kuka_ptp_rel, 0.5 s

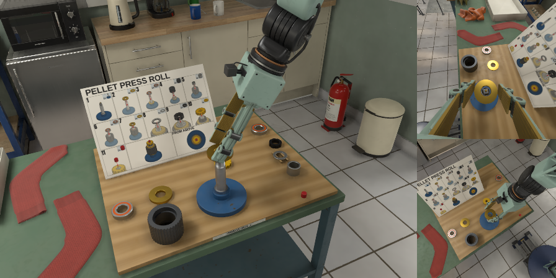R joints -17 41 117 78 23 52, 730 349 213, 15 45 -88, 95 -32 0, 71. Torso joints 262. Camera 84 617 719, 77 -28 -57, -38 -92 -5

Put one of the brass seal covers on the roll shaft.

PTP_REL {A1 -0.04, A2 3.51, A3 0.21, A4 8.87, A5 -0.43, A6 -9.57}
GRIP(61.0)
